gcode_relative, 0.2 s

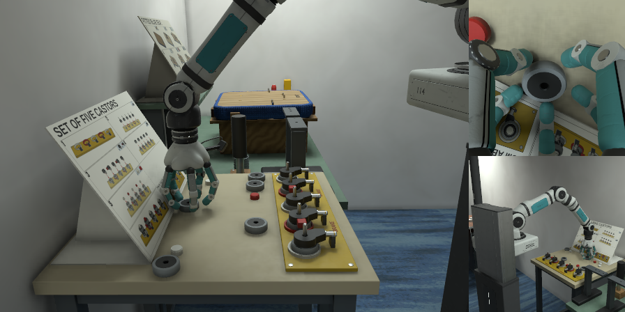R 671 -153 23, 0 0 -100, 47 88 0, 57, tips 0 -37 146, 35 -12 147, 22 30 147, -21 29 146, -34 -11 146. Base. Camera 662 682 399, -12 -94 -31, -99 13 -4

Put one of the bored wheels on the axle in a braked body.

G91 G1 X-0.8 Y0.0 Z-6.0 A0.0 B0.0 C0.0 S50.0
M100 (thumb) 0.0 5.0 0.1
M100 (index) -5.1 2.2 0.0
M100 (middle) -2.5 -3.6 -0.2
M100 (ring) 1.9 -2.7 -0.1
M100 (little) 3.5 1.1 -0.3
